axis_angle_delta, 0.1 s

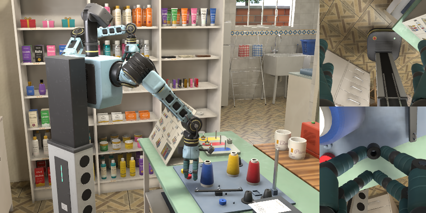R 63 -575 66, 0 0 -100, -87 -50 0, 13, tips 19 -13 131, 19 16 131, -19 7 128, -19 -7 128. L 472 146 417, 0 0 -100, 0 -100 0, 112, tips 19 66 131, 19 -66 131, -19 -66 131, -19 66 131. Base. Camera -1008 -1306 672, 75 62 -24, 64 -77 -1

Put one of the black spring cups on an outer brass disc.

right position: 0.8 -0.2 6.0; rotation: 0.06 0.05 1.00 1.0; gripper: 0.1; thumb: 0.0 0.7 -0.3; index: 0.0 -1.2 -0.4; middle: 0.0 -0.2 -0.1; ring: 0.0 0.2 -0.1
left position: 0.0 0.0 0.0
base: 0.0 0.0 0.0
